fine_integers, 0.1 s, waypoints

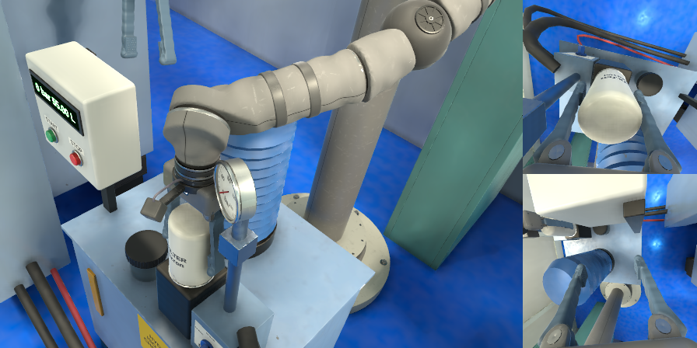R 582 -120 388, 16 30 -94, 20 -94 -27, 95. L 680 181 200, 3 2 -100, 15 -99 -1, 94. Camera 954 569 791, -54 -52 -66, -76 64 12
58168,-12042,38757,-28230,-2524,-2769,9544,67984,18070,19952,-31168,-2381,-507,9369

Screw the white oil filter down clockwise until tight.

58142,-12063,38773,-28349,-2565,-2753,9544,68307,18455,18452,-28805,-11309,-1675,9369
